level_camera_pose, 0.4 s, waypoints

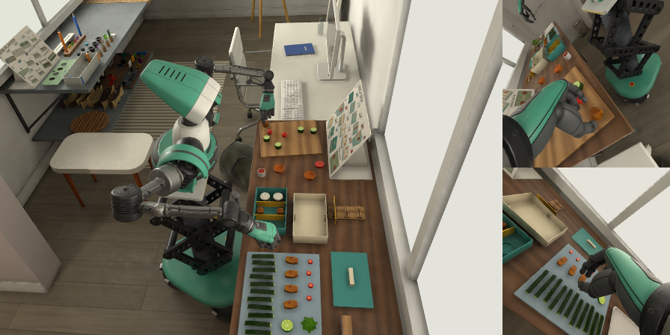R -29 1158 833, 0 100 0, 100 1 9, 13, tips 15 33 125, 24 61 125, 6 61 125, -10 40 66, -21 39 59. L -18 1297 1725, 1 100 -1, 17 1 98, 27, tips 15 -18 124, 14 -76 125, 6 -44 74, -10 -40 66, -21 -39 60. Base. Camera 2214, -5 69 72, 100 7 0
R493790458500600500600501509013t500500500i500500500m500500500r500500500l500500500 L496824681501600499517501598027t500500500i500500500m500500500r500500500l500500500 B500500500

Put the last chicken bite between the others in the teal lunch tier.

R493789458500600500600501509014 L496830681499600500517500599028i501499501m500500499r500500499l500500499
